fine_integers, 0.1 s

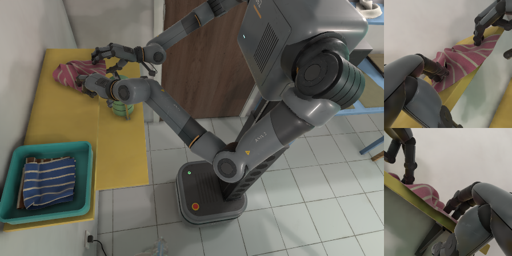R 586 -245 363, 84 12 -53, 52 8 85, 52, tips 17 13 124, 27 81 125, 6 81 125, -13 40 67. L 599 -94 372, 33 -25 -91, -73 55 -41, 96, tips 16 13 122, 29 -106 123, 6 -108 125, -13 -40 67. Base. Camera 456 503 1026, -21 -53 -82, -97 18 14
58583,-24521,36340,14976,17436,9646,5171,1694,1300,12376,2666,8102,12485,560,8140,12484,-1309,4006,6656,59930,-9431,37156,-12898,25998,-5544,9600,1648,1273,12178,2906,-10603,12347,560,-10757,12466,-1309,-4011,6665,0,0,0

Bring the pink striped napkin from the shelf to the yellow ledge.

58591,-24542,36251,14977,17441,9639,5160,1700,1270,12378,2700,8105,12487,560,8132,12480,-1324,3997,6656,60002,-9442,37093,-12901,26003,-5541,9600,1661,1256,12225,2866,-10608,12345,560,-10740,12473,-1314,-4019,6666,0,-1,-3
